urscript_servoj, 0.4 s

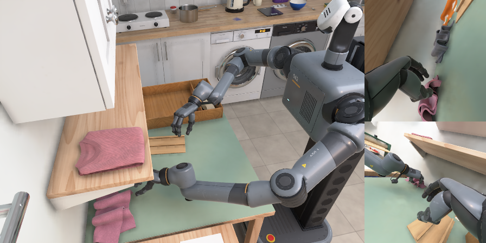R joints 24 69 -45 122 34 -23 50, 575 -119 933, 25 43 -87, 82 39 43, 39, tips 16 19 124, 26 75 125, 6 75 125, -13 40 66. L joints 56 34 -71 56 -34 -18 75, 808 94 876, 72 18 -67, -59 67 -45, 30, tips 17 -23 123, 26 -70 125, 6 -70 124, -13 -40 66. Torso joints 628. Base. Camera 686 715 1699, -10 -76 -64, -98 17 -5
servoj([0.4261, 1.2002, -0.7781, 2.1277, 0.5963, -0.3955, 0.8736]) # right
rq_move(151) # right
set_thumb([0.016, 0.019, 0.124]) # right
set_index([0.026, 0.075, 0.125]) # right
set_middle([0.006, 0.075, 0.125]) # right
set_ring([-0.013, 0.040, 0.066]) # right
servoj([0.9760, 0.5852, -1.2463, 0.9801, -0.5908, -0.3145, 1.3127]) # left
rq_move(175) # left
set_thumb([0.017, -0.023, 0.123]) # left
set_index([0.026, -0.070, 0.125]) # left
set_middle([0.006, -0.070, 0.124]) # left
set_ring([-0.013, -0.040, 0.066]) # left
set_torso([0.628])
set_base([0.000, 0.000, 0.0000])

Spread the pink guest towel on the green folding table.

servoj([0.4219, 1.2219, -0.7803, 2.1309, 0.6271, -0.3658, 0.8698]) # right
set_index([0.026, 0.074, 0.125]) # right
set_middle([0.006, 0.074, 0.125]) # right
set_ring([-0.013, 0.041, 0.067]) # right
servoj([0.9679, 0.5253, -1.1927, 0.8801, -0.6728, -0.2614, 1.3442]) # left
rq_move(176) # left
set_thumb([0.017, -0.023, 0.124]) # left
set_middle([0.006, -0.070, 0.125]) # left
